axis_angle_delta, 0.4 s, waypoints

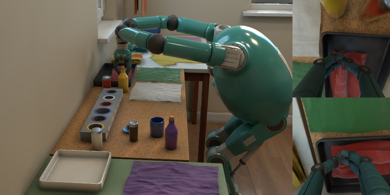R 637 -151 46, 4 0 -100, -7 100 -1, 0, tips 0 -4 145, 12 6 146, -12 8 147. L 627 51 48, 1 0 -100, 100 8 1, 0, tips 0 5 146, 12 -1 146, -12 -6 147. Base. Camera 224 1875 663, 14 -92 -37, -99 -15 0

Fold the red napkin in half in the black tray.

right position: -0.5 -0.2 -0.9; rotation: -0.10 1.00 0.01 2.9; thumb: 0.0 1.2 -0.6; index: 0.0 -0.8 -0.4; middle: 0.0 -1.2 -0.5
left position: -0.4 -0.1 -0.9; rotation: -0.13 0.99 -0.01 3.7; thumb: 0.0 -1.4 -0.7; index: 0.0 0.8 -0.3; middle: 0.0 1.1 -0.5
base: 0.0 0.0 0.0
